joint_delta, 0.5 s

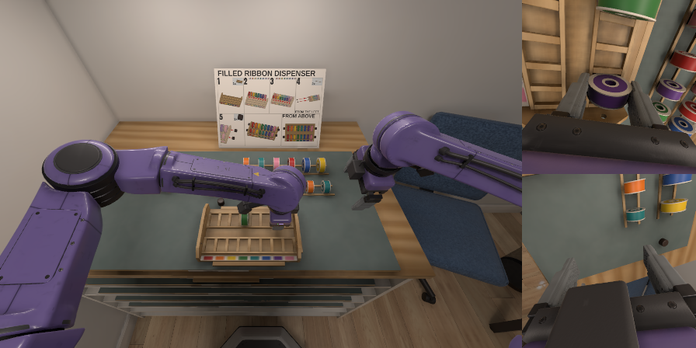R joints 112 67 80 124 -58 -103 -2, 462 -239 166, 26 0 -97, 97 1 26, 94. L joints 99 12 76 104 -72 -91 30, 443 -46 55, 26 0 -97, 97 0 26, 55. Torso joints 700. Base. Camera 129 0 593, 66 0 -75, 0 -100 0

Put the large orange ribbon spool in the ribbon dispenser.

R500500500500500500500500 L515504513508523484506511 B500500500
